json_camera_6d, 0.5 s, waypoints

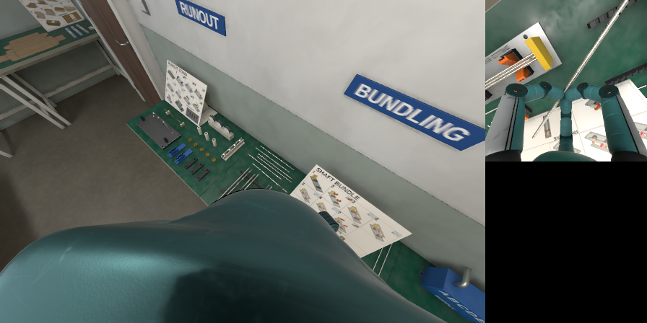R 273 368 739, 1 39 92, 17 -91 39, 3, tips 0 -13 136, 7 4 137, -7 4 137. Base. Camera 1714, 0 -47 -88
{"arm": {"position": [0.273, 0.368, 0.739], "rotation": [-0.986, -0.149, 0.076, 0.167, -0.908, 0.385], "gripper": 0.003, "thumb": [0.000, -0.013, 0.136], "index": [0.007, 0.004, 0.137], "middle": [-0.007, 0.004, 0.137]}, "base": [0.000, 0.000, 0.000]}

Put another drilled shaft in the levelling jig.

{"arm": {"position": [0.344, 0.499, 0.693], "rotation": [-0.787, -0.543, 0.294, 0.617, -0.701, 0.358], "gripper": 0.000, "thumb": [0.000, -0.010, 0.134], "index": [0.002, 0.001, 0.133], "middle": [-0.003, 0.002, 0.133]}, "base": [0.000, 0.000, 0.000]}
